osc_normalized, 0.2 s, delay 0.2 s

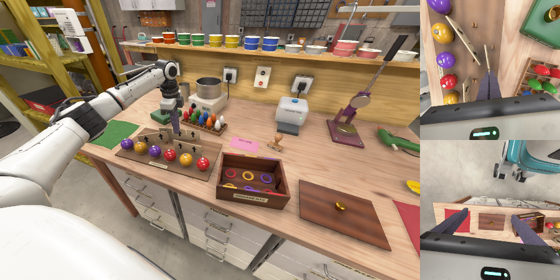R 332 -242 331, 0 0 -100, 0 100 0, 128. L 562 432 59, 0 0 -100, 93 36 0, 2. Base. Camera 145 40 465, 68 36 -64, 47 -88 0

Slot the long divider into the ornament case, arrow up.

[0.000, 0.000, 0.000, 0.000, 0.000, 0.000, -1.00, 0.000, 0.001, 0.167, 0.000, 0.000, 0.000, 1.00, 0.000, 0.000, 0.000]
